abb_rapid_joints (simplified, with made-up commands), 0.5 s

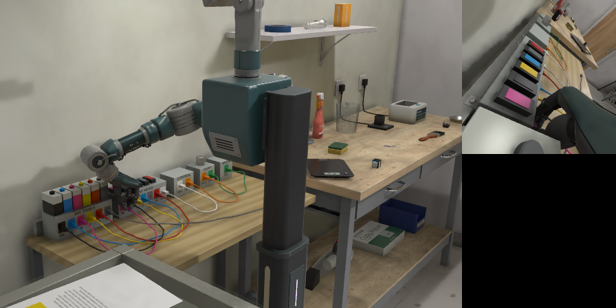R joints 71 -13 -102 58 -106 113 -8, 462 103 52, -4 -4 -100, -15 -99 5, 3, tips 16 38 124, 24 57 126, 9 55 125, -10 43 56, -22 42 51. Torso joints 797. Base. Camera -877 1162 746, 62 -73 -29, -76 -65 2
MoveAbsJ [70.7,-12.5,-102.1,58.0,-105.7,113.4,-7.7], v10, fine, tool0;
g_MoveTo 3.2;
Set_thumb [16.1,37.9,124.3];
Set_index [23.7,57.2,125.6];
Set_middle [9.4,55.0,125.4];
Set_ring [-9.8,42.8,56.0];
Set_little [-22.1,42.1,50.9];
Set_torso [797.3];
Set_base [0.0,0.0,0.0];

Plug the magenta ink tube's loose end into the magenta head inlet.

MoveAbsJ [71.2,-14.1,-102.5,53.6,-106.4,112.5,-10.7], v40, fine, tool0;
g_MoveTo 0.0;
Set_thumb [18.3,67.1,110.7];
Set_index [20.8,41.7,119.2];
Set_middle [5.2,40.7,117.8];
Set_ring [-10.2,42.3,56.0];
Set_little [-21.5,41.3,50.8];
Set_base [0.1,0.1,0.0];
